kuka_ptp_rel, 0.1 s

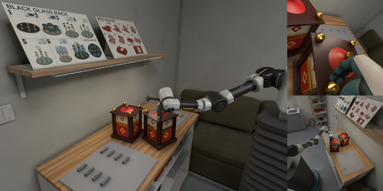R joints 57 27 40 -23 -109 99, 481 -582 239, 0 -1 -100, -63 -78 1, 25, tips 17 26 124, 24 65 125, 7 66 124, -11 43 56, -22 42 51. Torso joints 443. Base. Camera 1167 85 724, -60 -73 -33, -78 63 0

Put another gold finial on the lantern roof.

PTP_REL {A1 -3.94, A2 0.98, A3 6.73, A4 2.01, A5 1.26, A6 -6.40}
GRIP(26.0)
